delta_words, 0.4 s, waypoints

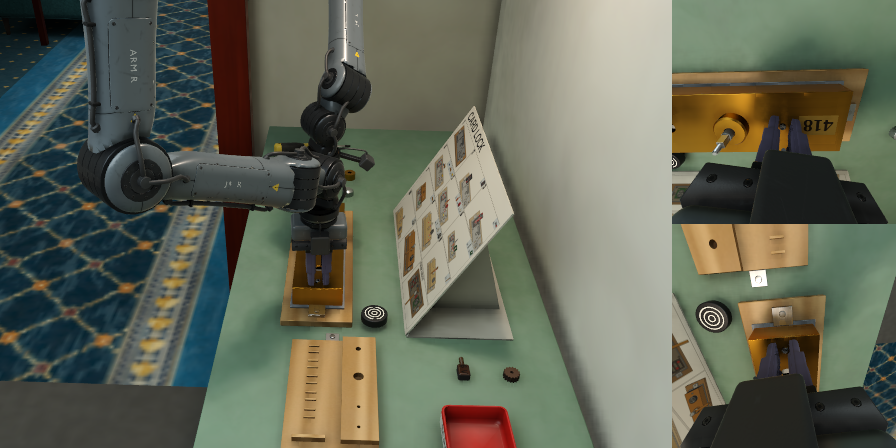R -16 776 1026, 0 100 0, -100 0 -8, 15. L -13 776 1226, 0 100 0, 23 0 97, 15. Base. Camera 849, 1 54 84, 100 -2 0

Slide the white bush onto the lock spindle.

R right 14 up 36 near 31 ccw 9 L left 15 up 22 away 31 ccw 20 open 33 B500500500
